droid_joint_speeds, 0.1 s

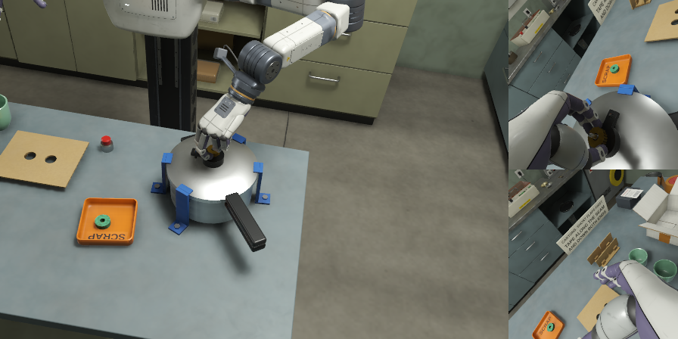R joints 108 57 -67 132 -105 99 -26, 482 -177 1155, 57 59 -58, 50 -80 -33, 96, tips 15 -12 123, 21 106 124, 4 106 125, -13 107 122, -28 104 102. L joints 112 63 -109 100 101 -52 -3, 578 278 956, 0 0 -100, -80 60 0, 22, tips 16 -28 124, 24 -65 125, 6 -66 125, -10 -42 57, -22 -41 51. Torso joints 600. Camera 1412 413 1777, -69 -3 -72, -14 99 9

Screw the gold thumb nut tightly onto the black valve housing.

[-0.06, 0.04, -0.03, 0.07, -0.06, -0.04, 0.04, 0.00, 0.000, 0.000, 0.000, 0.000, 0.000, 0.000, 0.000, 0.000, 0.000, 0.000, 0.000, 0.000, 0.000, 0.000, 0.000, -0.96, -0.22, 1.13, -0.72, 0.76, -0.91, -2.16, 0.93, -0.013, 0.004, 0.008, 0.000, 0.000, 0.000, 0.000, 0.000, 0.000, 0.001, -0.014, -0.013, 0.000, 0.000, 0.000, 0.031]
